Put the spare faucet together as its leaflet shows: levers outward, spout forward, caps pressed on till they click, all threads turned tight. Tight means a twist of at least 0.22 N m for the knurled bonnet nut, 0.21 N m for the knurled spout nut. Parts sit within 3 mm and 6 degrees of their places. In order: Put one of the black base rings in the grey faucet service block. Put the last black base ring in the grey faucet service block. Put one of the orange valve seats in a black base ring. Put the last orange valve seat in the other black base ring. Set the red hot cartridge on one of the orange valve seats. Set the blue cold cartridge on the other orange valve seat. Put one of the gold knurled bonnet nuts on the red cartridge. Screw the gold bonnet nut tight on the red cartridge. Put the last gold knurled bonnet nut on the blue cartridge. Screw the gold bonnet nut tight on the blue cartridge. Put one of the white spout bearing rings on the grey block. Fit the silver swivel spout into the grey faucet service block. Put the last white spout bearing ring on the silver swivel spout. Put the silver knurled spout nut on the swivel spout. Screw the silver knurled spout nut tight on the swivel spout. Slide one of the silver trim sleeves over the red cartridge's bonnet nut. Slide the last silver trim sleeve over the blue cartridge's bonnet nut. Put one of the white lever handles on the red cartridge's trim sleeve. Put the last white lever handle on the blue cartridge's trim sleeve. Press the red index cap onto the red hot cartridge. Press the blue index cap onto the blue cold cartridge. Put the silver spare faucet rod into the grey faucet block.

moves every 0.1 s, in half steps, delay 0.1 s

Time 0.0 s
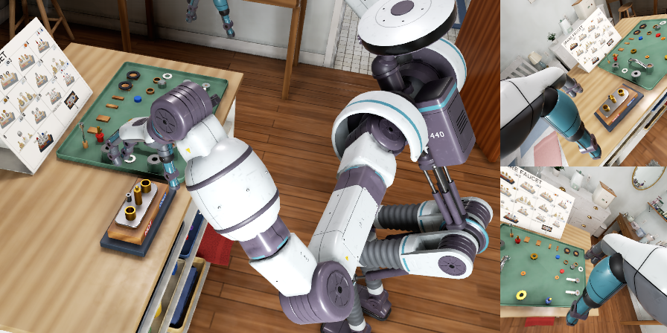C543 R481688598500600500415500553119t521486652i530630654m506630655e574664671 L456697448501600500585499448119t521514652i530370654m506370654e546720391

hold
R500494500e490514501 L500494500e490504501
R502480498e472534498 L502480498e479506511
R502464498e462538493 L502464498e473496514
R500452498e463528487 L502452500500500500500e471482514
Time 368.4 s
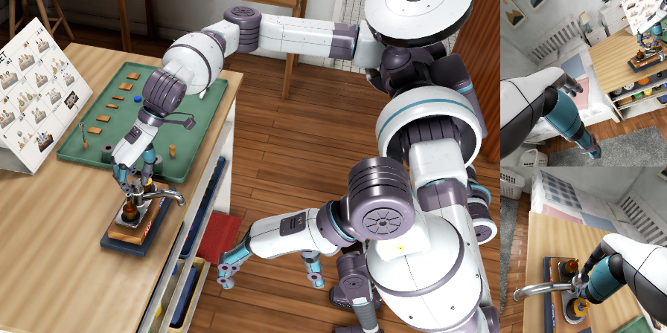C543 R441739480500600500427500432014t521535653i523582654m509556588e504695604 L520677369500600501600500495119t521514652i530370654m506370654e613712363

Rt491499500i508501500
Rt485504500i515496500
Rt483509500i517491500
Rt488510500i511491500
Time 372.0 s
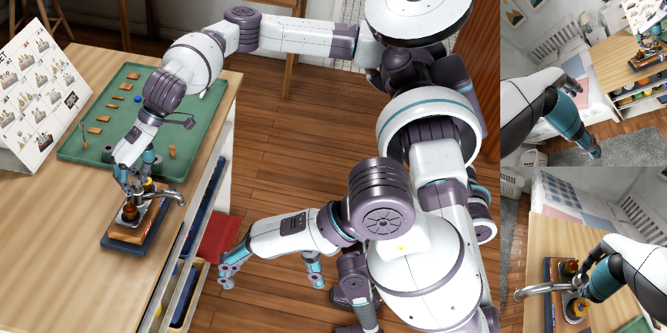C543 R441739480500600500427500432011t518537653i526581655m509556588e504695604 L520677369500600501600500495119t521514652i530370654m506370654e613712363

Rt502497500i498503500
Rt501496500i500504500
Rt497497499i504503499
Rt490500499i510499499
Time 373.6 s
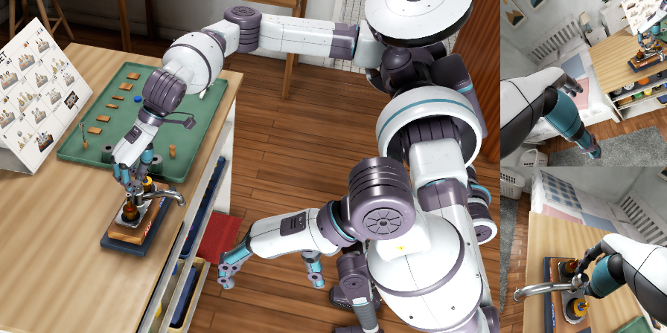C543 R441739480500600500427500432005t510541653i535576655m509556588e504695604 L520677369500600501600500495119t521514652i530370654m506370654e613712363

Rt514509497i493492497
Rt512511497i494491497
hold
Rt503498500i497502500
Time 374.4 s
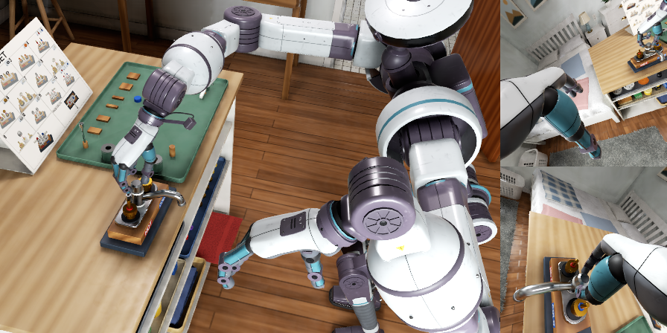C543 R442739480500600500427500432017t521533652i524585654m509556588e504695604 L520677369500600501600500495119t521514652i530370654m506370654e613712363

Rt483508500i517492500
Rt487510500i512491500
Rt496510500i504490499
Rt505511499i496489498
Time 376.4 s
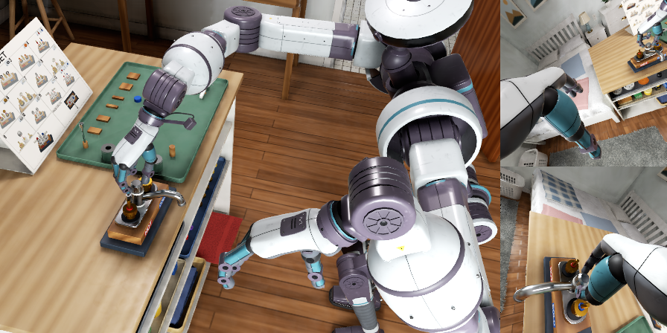C543 R442739480500600500427500432017t519533653i526585654m509556588e504695604 L520677369500600501600500495119t521514652i530370654m506370654e613712363

Rt484510500i515491500
Rt492510500i507491500
Rt502511499i499490499
Rt509512499i494488498
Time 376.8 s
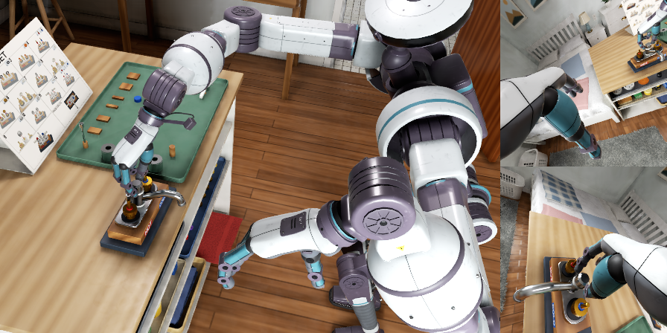C543 R442739480500600500427500432003t502542653i542576654m509556588e504695604 L520677369500600501600500495119t521514652i530370654m506370654e613712363

Rt511508500i494491498
hold
Rt511506499i495493497
Rt512506498i494493496
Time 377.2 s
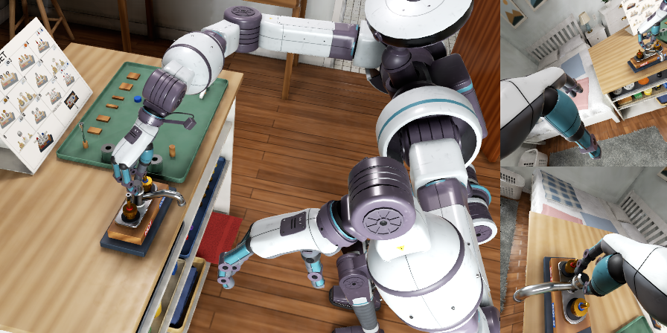C543 R441739480500600500427500432000t506544653i539573655m509556588e504695604 L520677369500600501600500495119t521514652i530370654m506370654e613712363

Rt513506498i493494497
Rt514507498i492493497
Rt514508497i492492497
Rt514510497i493491497
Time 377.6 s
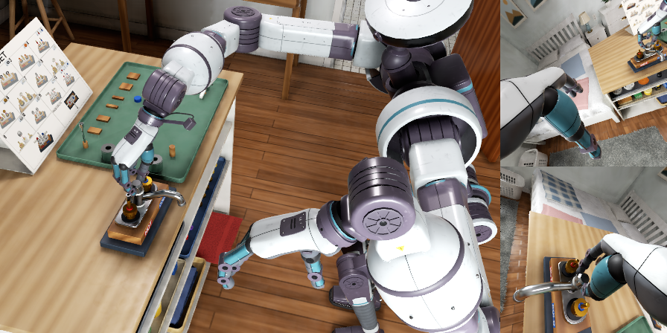C543 R441739480500600500427500432008t511539653i532578655m509556588e504695604 L520677369500600501600500495119t521514652i530370654m506370654e613712363

Rt512511496i494490496
Rt506500499i496501499
Rt503498500i498503500
Rt501496500i500505500
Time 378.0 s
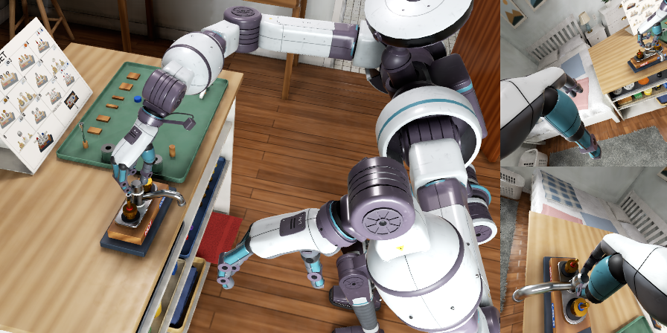C543 R441739480500600500427500432012t521536653i523582654m509556588e504695604 L520677369500600501600500495119t521514652i530370654m506370654e613712363

Rt498497500i502503500
Rt491499500i508500500
Rt484505500i514495500
Rt483509500i517491500
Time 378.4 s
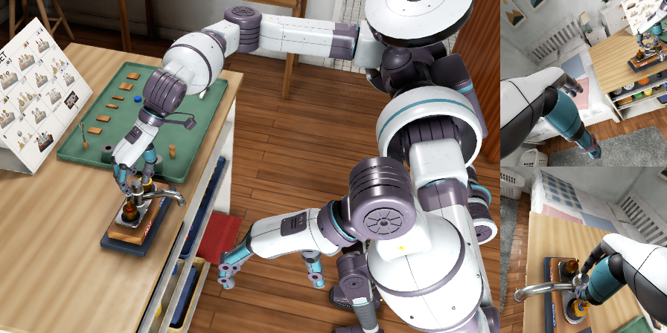C543 R442739480500600500427500432017t516533653i528585654m509556588e504695604 L520677369500600501600500495119t521514652i530370654m506370654e613712363

Rt489510500i511491500
Rt498510499i502491499
Rt506512499i495489498
Rt510512499i493488497
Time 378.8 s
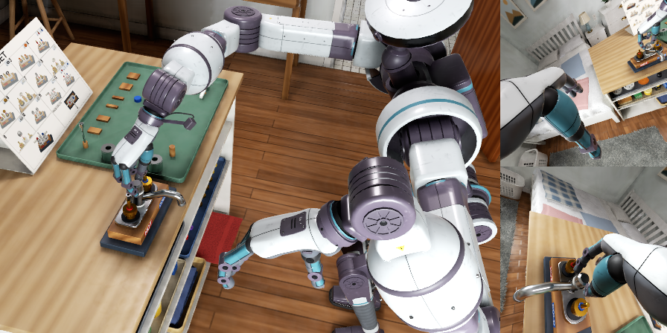C543 R442739480500600500427500432000t503544653i541574654m509556588e504695604 L520677369500600501600500495119t521514652i530370654m506370654e613712363

Rt510507500i495492498
Rt511506499i495493497
Rt512506499i495494497
Rt512506498i493494497
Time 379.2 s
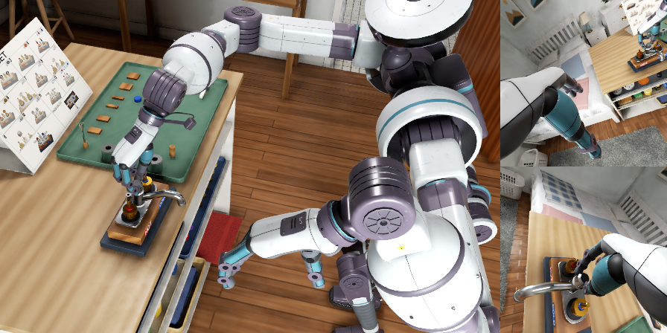C543 R441739480500600500427500432001t507543653i538574655m509556588e504695604 L520677369500600501600500495119t521514652i530370654m506370654e613712363

Rt513507498i493493497
Rt513508497i492493497
Rt513509497i493492497
Rt513511497i494491497
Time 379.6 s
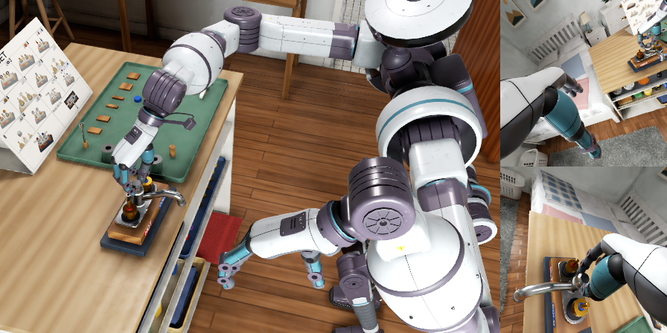C543 R441739480500600500427500432008t514538653i530578655m509556588e504695604 L520677369500600501600500495119t521514652i530370654m506370654e613712363

Ri496490497
Rt504499500i496502500
Rt502496499i499505500
Rt500495499i501505500
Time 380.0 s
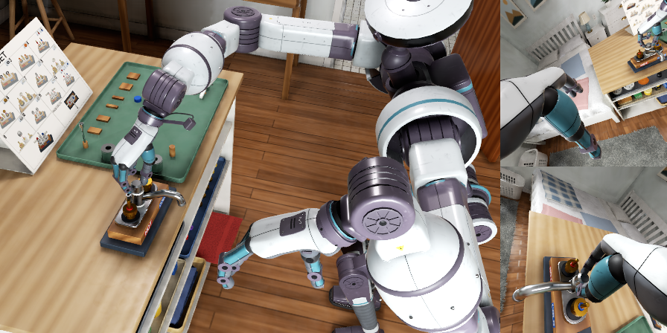C543 R441739480500600500427500432012t521536654i523581655m509556588e504695604 L520677369500600501600500495119t521514652i530370654m506370654e613712363

Rt494498499i506503499
Rt487502500i512498500
Rt483508500i516493500
Rt485510500i514491500
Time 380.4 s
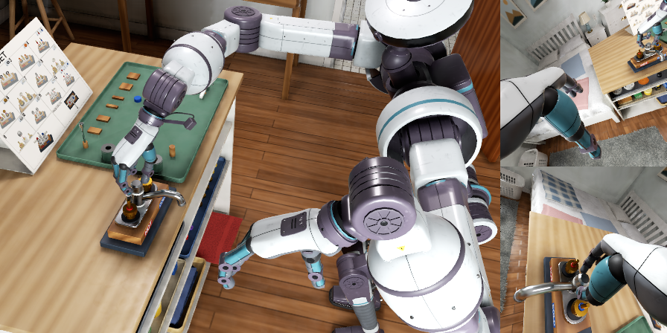C543 R442739480500600500427500432015t513534653i532584654m509556588e504695604 L520677369500600501600500495119t521514652i530370654m506370654e613712363

Rt494510500i506491499
Rt504511499i498489498
Rt510512499i493488497
Rt511507500i494491498
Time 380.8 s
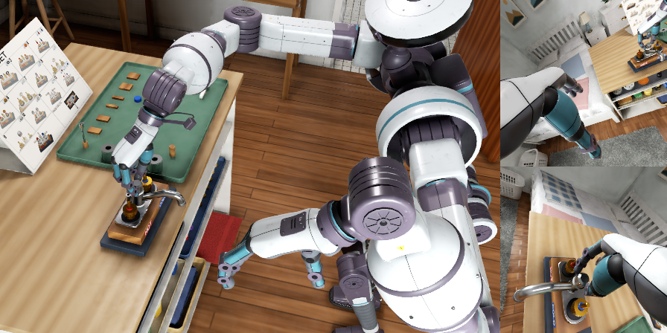C543 R442739480500600500427500432000t504545653i541573654m509556588e504695604 L520677369500600501600500495119t521514652i530370654m506370654e613712363

Ri494493498
Rt511506499
Rt512506498i494493497
Rt513507498i493493497
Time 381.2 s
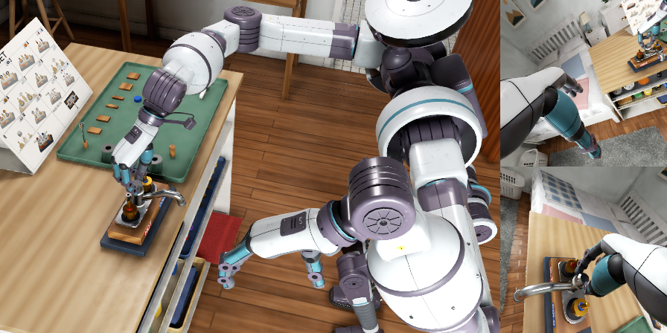C543 R441739480500600500427500432002t507543653i537574655m509556588e504695604 L520677369500600501600500495119t521514652i530370654m506370654e613712363

Rt514507497i492493496
Rt514509497i492493497
Rt513510497i493491497
Rt511511497i495490497
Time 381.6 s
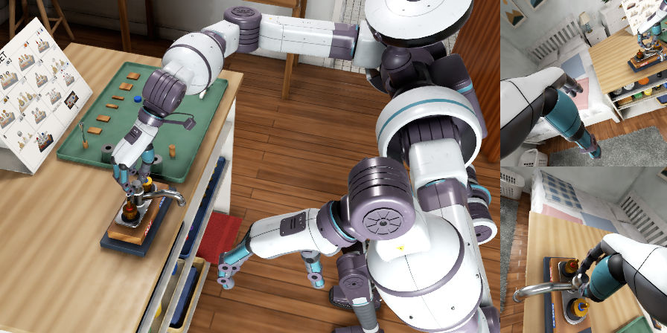C543 R441739480500600500427500432010t515537653i528579654m509556588e504695604 L520677369500600501600500495119t521514652i530370654m506370654e613712363

Rt505500500i496501500
Rt503497500i499504500
Rt502496500i500505500
R500500500t498497499i504503499
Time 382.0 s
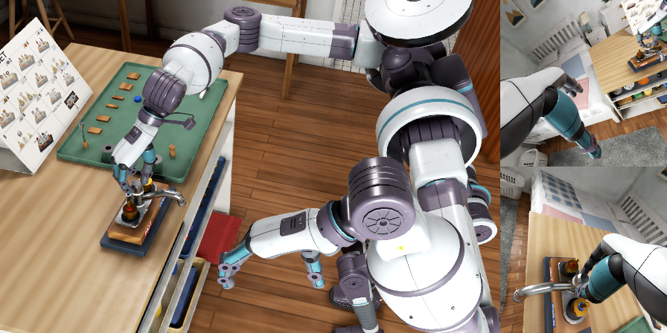C543 R441739480500600500427500432014t521535653i523583655m509556588e504695604 L520677369500600501600500495119t521514652i530370654m506370654e613712363

Rt490500499i510500499
Rt483506500i515495500
Rt483509500i516491500
Rt490510500i509491500
